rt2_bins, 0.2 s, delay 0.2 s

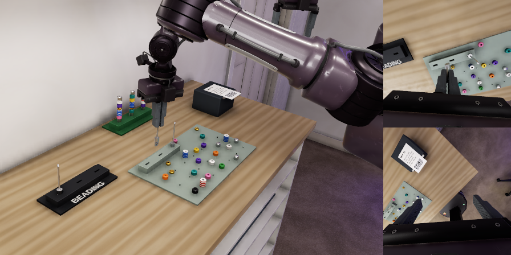R 555 -231 1209, 0 0 -100, -43 -91 0, 110. L 551 266 1012, 0 0 -100, -6 -100 0, 3. Base. Camera -205 831 1509, 65 -59 -47, -62 -77 11

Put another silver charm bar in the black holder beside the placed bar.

0 128 129 128 128 128 128 0 128 165 129 127 127 128 255 128 128 128
